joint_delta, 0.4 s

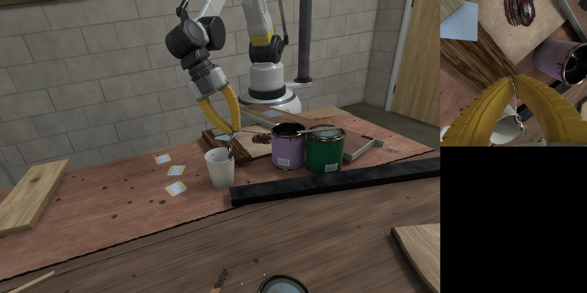R joints 31 33 124 25 90 -19, 588 -210 93, 21 36 -91, 16 90 40, 0. Torso joints 7. Camera 1203 -249 380, -88 -1 -47, 6 99 -12

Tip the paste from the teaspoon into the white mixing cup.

R524525506556535492500
